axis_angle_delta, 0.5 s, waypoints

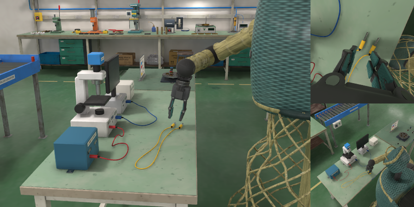R 516 -88 71, 18 5 -98, -98 -1 -18, 40. Base. Camera 264 1352 598, 23 -92 -31, -97 -24 -1

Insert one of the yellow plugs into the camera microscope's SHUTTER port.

position: 2.2 0.7 -4.9; rotation: -0.04 0.83 -0.56 12.8; gripper: 3.5
base: 0.0 0.0 0.0
